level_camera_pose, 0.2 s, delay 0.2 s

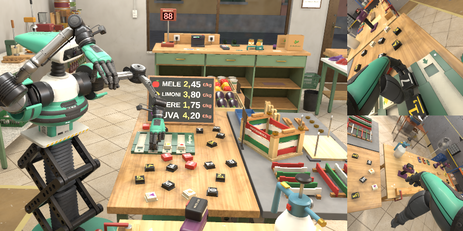R -242 313 1175, 0 100 0, 82 0 -58, 96, tips 15 -12 123, 21 106 124, 4 106 125, -13 107 122, -28 104 102. L -90 745 1574, -3 100 -1, 2 1 100, 41, tips 15 -20 124, 24 -76 125, 6 -76 125, -10 -43 56, -22 -41 51. Base. Camera 775, 1 35 94, 100 -2 0
R440578544500600500582500442096t500500500i500500500m500500500r500500500l500500500 L478686643497600499502501600041t500500500i500500500m500500500r500500500l500500500 B500500500

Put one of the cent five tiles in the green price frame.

L478686652497600499502501600050t500505500i500496500m500496500r500502508l501502507
